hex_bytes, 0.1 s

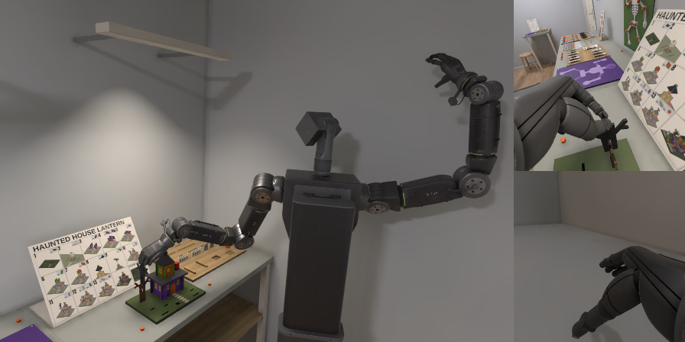R 622 -142 1183, -16 6 99, -45 -89 -2, 81, tips 13 -10 103, 18 89 104, 3 90 105, -11 90 102, -24 88 86. L -412 633 1141, -50 84 20, 48 8 87, 0, tips 14 -32 104, 14 -44 105, 6 -37 56, -8 -35 50, -18 -34 45. Base. Camera 818, 1 21 98, 100 -6 0

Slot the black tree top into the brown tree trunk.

8008008008008008000008008008008008008008008008008008008008008008007C980D854800800800FFF800800800800800800800800800800800800800800800800800800
